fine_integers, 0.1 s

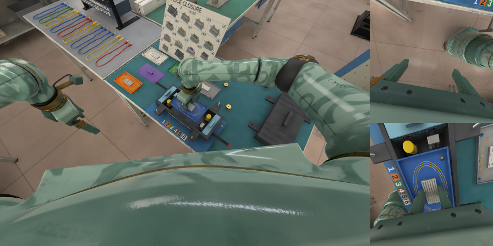R 426 -58 100, 1 2 -100, 71 -70 0, 31. L 334 335 200, 0 -1 -100, -76 -65 1, 110. Base. Camera 104 -6 615, 40 -4 -92, -10 -99 0
42574,-5835,9965,-28899,-12049,-220,3111,33412,33480,19990,28453,-13160,31,11000,0,0,0

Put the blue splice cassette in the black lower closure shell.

42549,-5819,8846,-28904,-12045,-237,2133,33417,33482,19988,28455,-13162,34,11000,4,0,-1
